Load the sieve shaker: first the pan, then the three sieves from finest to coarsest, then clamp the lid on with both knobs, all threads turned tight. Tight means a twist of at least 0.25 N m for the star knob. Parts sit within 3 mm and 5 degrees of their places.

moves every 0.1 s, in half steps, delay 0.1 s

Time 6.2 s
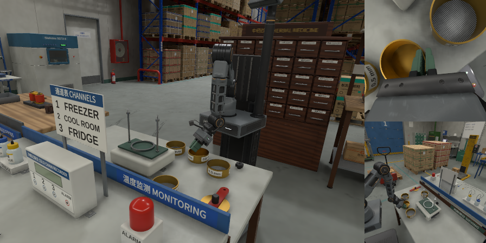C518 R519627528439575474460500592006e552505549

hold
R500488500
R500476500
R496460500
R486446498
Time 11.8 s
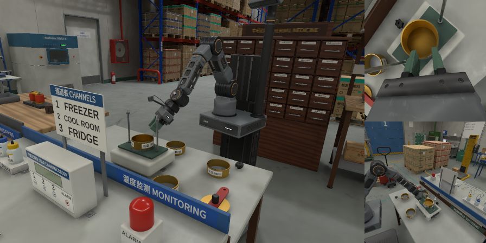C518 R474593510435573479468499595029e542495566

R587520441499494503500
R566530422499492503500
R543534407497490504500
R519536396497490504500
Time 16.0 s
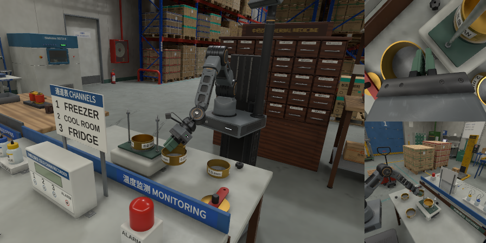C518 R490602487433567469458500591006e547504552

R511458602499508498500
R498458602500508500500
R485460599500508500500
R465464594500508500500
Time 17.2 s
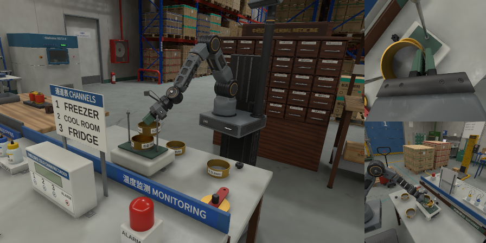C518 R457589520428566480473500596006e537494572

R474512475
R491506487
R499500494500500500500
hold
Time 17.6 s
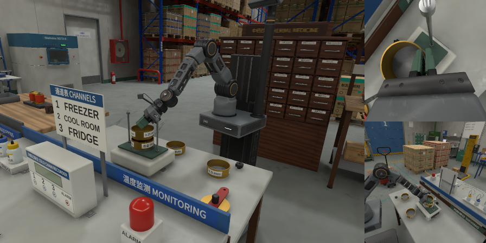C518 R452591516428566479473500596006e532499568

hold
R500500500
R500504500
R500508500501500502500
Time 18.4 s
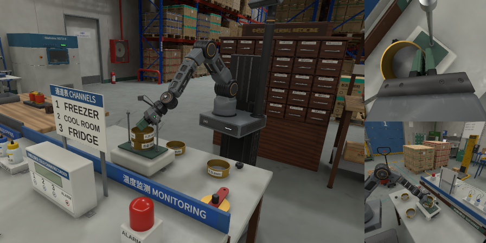C518 R452593515427566480473499596006e531501567

R500510500
hold
hold
R500500500500500500523
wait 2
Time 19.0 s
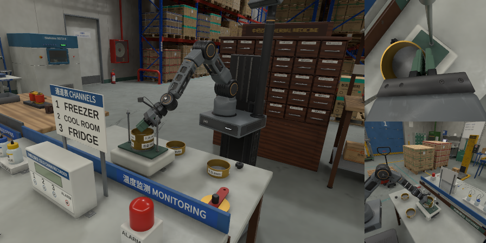C518 R452595515427566480473499596006e531502566

hold
hold
hold
hold
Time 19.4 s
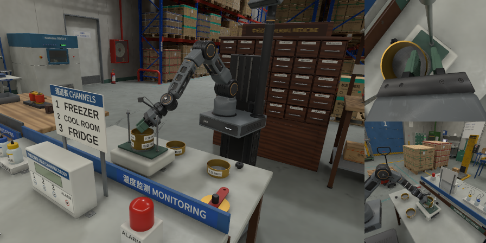C518 R452595515427566480473499596029e531502566

hold
R500488500
R502476499
R511462499
R522456495500498500500
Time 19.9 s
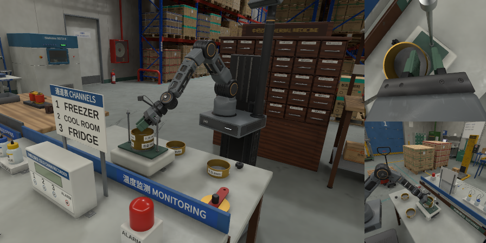C518 R452592515427566480473499596029e533499568

R550464488500494500500
R579480483501488497500
R597494478501484497500
R605506476501484497500
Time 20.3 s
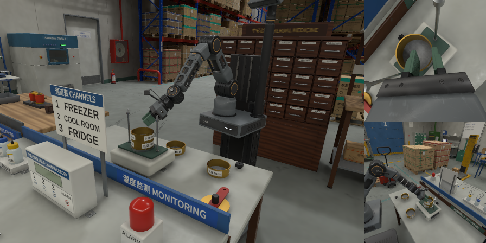C518 R463585513429566477469499595029e539494570

R605516476500484496500
R604522475502482495500
R602532475503482496500
R597544475501482497500
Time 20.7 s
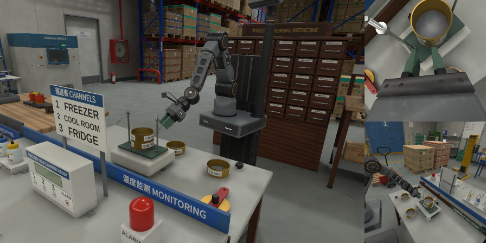C518 R485588508434568469457500590029e548490570

R595548475501482497500
R596546474502482495500
R597544475502482495500
R597542475501480497500
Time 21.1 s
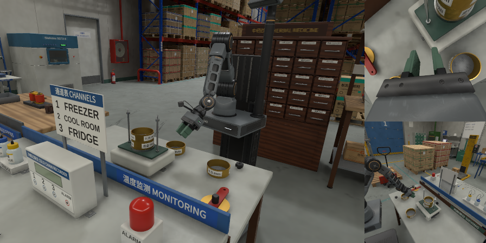C518 R509599502441570460444500583029e556492563

R597542475501480497500
R596544476501482497500
R586544479501486497500
R572542484501488497500
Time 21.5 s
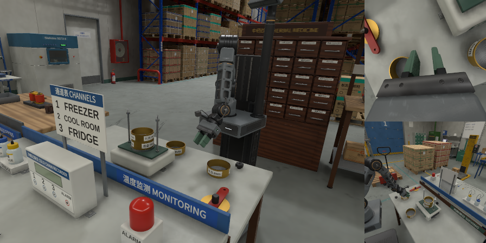C518 R530608498448571453433500575029e563496555

R550532488501492497500
R529520495
R513508498
hold
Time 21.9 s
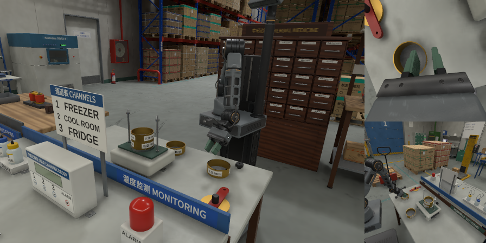C518 R539614496451572451430500571029e567499551

hold
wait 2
R497510495
R493524490
R491542487
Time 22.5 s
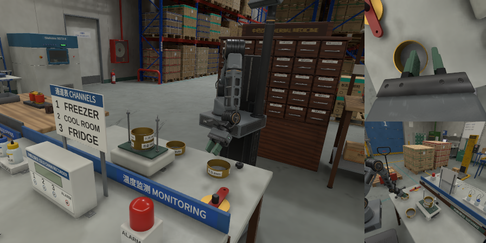C518 R539616495451572451430501571029e566502549

R490552489500500500488
R495546494
R499532498
R500516500
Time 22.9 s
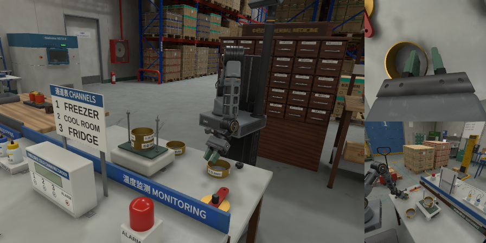C518 R538625493451572451430500572028e565509543

hold
R500500500
R501500502500500500482
hold
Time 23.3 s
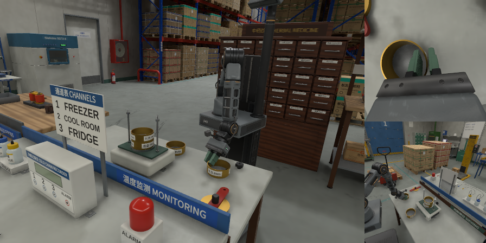C518 R538627493451572451430500571017e565510542

hold
hold
hold
hold
R500488500
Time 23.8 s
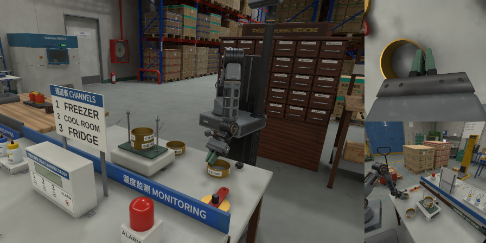C518 R538627493451572451430500571007e565510542

R497474499
R488458504
R477448512500502500500
R457440522500508500500
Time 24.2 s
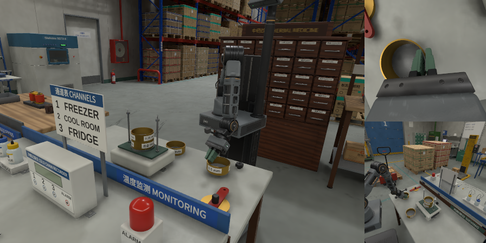C518 R537622493451572451430500571007e564506545

R439434531500512500500
R429434536500514500500
R424436541500516500500
R422438541499518498500
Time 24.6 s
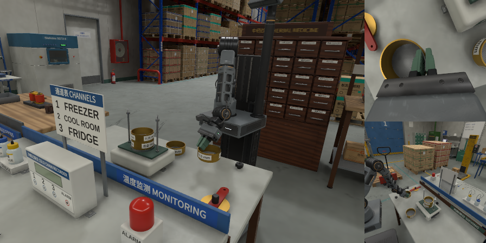C518 R523607500447572456436500577007e558493560

R422440541501518497500
R421442542502516499500
R419444543500516500500
R419446543498516501500
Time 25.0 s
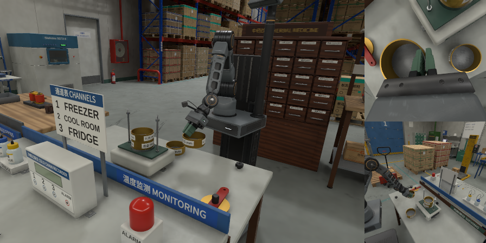C518 R508595508443573463445500584007e555488569

R417448544498516501500
R415452545500516500500
R413458544500516500500
R408466540501516502500
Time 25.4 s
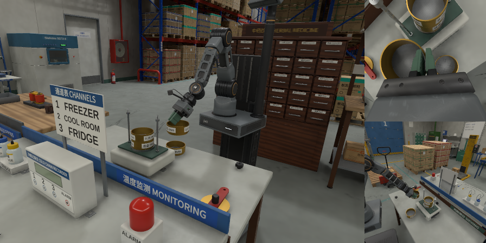C518 R490584518439573469455500589007e552485579

R404476533499516503500
R401488512499516503500
R402498491500514500500
R416510471500512500500
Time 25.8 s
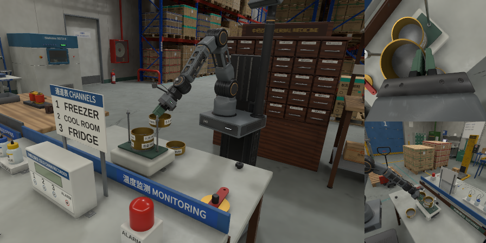C518 R469579524435572477466500594007e546486580

R435514459499510503500
R457514464
R477512476500502500500
R492506488
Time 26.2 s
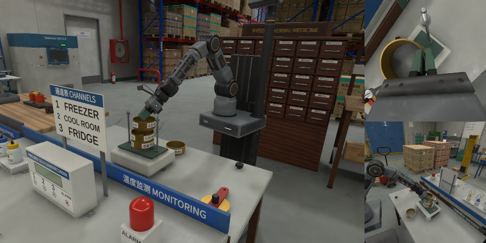C518 R454582517433572482473500596007e536494573

hold
hold
hold
R500500500
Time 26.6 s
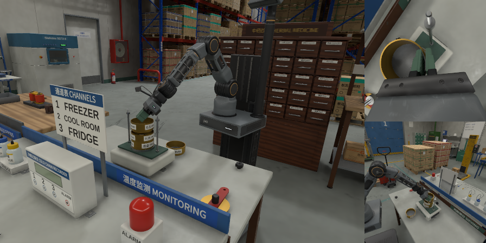C518 R453583516433572482474500596007e535495571

R500504500
R500508500
R503510501
R503512501
R500512500
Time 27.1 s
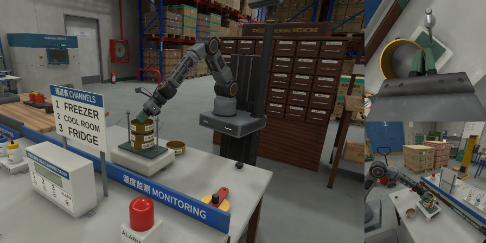C518 R453584516433572482474500596007e534496571

R500510500
R500508500
hold
hold
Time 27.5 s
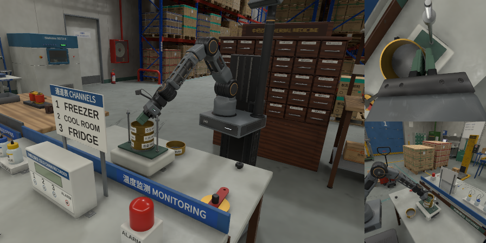C518 R453587516433572482474500596007e534497570

hold
R500500500500500500523
hold
hold
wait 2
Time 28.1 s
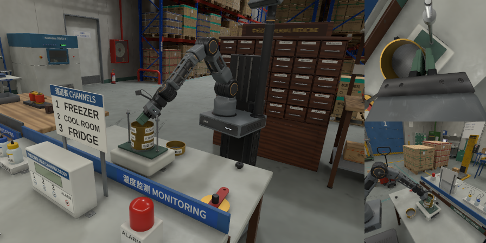C518 R453587516433572482474500596007e534497570

hold
hold
hold
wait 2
R500488500
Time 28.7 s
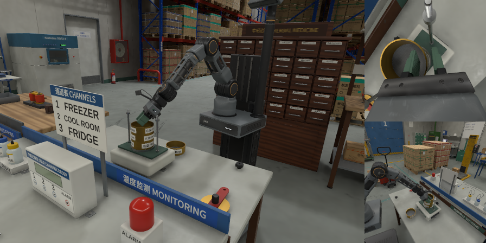C518 R453587516433572482474500596030e534497570

R503476501
R504462504
R512456510
R531468527500502500500
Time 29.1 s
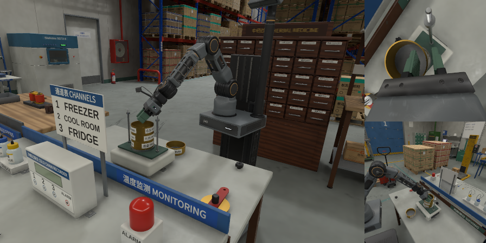C518 R454581516433572482474500596030e537493573

R554486544
R569510557500504500500
R574530559500506500500
R573550555500506500500
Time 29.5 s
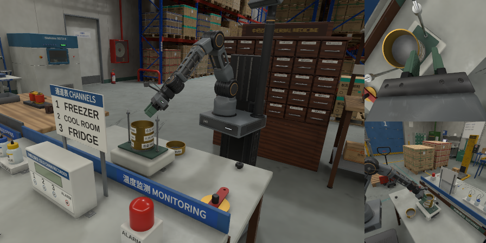C518 R466580526433572483476500597030e545487579

R568564551500506500500
R564574546501506497500
R558578544
R557576547500502496500
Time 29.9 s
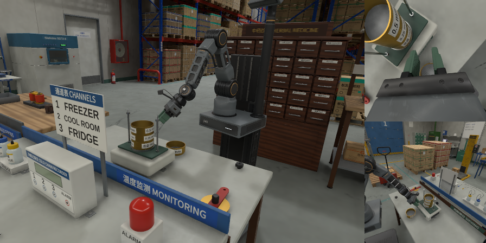C518 R480594537433573486480500598030e545487578

R554574549
R548570545501502497500
R539562537501502497500
R526544525
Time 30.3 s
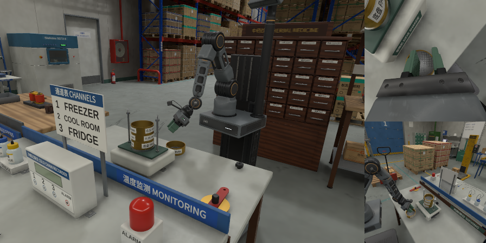C518 R490607546434574487481500598030e542491573

R516528514
R505514506
hold
hold
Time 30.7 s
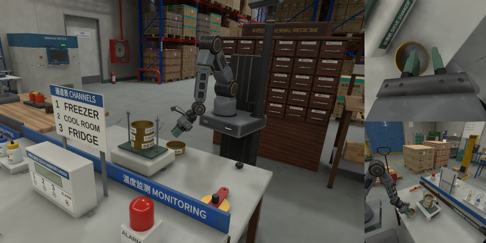C518 R493615550434574487481500598030e538495569

hold
R498510501
R496524500
R493542499
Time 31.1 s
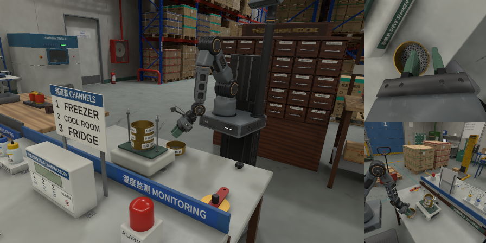C518 R493617550434574487481500598030e536497568

R494554501500500500487
R496546502
R498530501
R500516500
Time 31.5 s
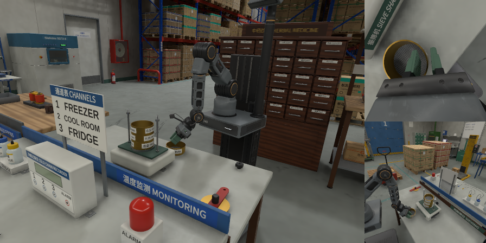C518 R492626550434574488481500598017e530505562

R500506500
hold
R500498500500500500483
hold
